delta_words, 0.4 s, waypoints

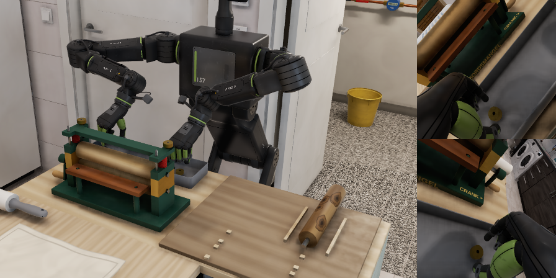R -299 740 1512, 0 100 0, -73 0 -69, 26, tips 15 18 124, 16 75 126, 6 43 74, -10 40 66, -21 39 59. L -70 744 1400, 1 100 1, 72 -1 70, 27, tips 15 -18 124, 15 -75 125, 6 -44 74, -10 -40 66, -21 -39 59. Base. Camera 1648, 1 42 91, 100 -3 0

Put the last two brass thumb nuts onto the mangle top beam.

R right 0 tipaway 0t499500499i500501500m500500499r500500500l500500500 L right 1 near 2t501500500m500500500r500500500l500500499 B500500500
